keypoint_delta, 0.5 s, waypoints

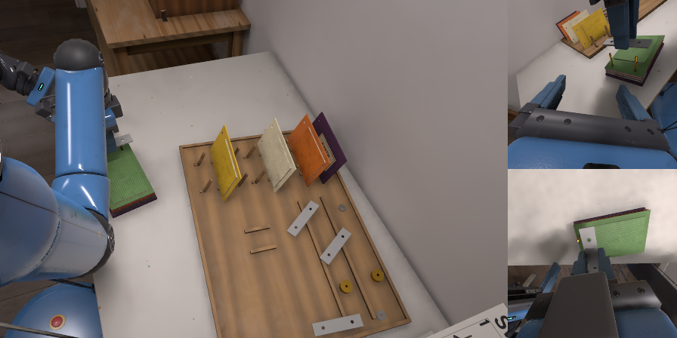R -254 660 517, 0 100 0, 53 0 -85, 23. L -323 676 624, 91 37 -18, -36 50 -79, 94. Base. Camera 758, 9 81 58, 99 -11 0

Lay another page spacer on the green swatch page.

R488505513512501481488501520 L500500500 B500500500
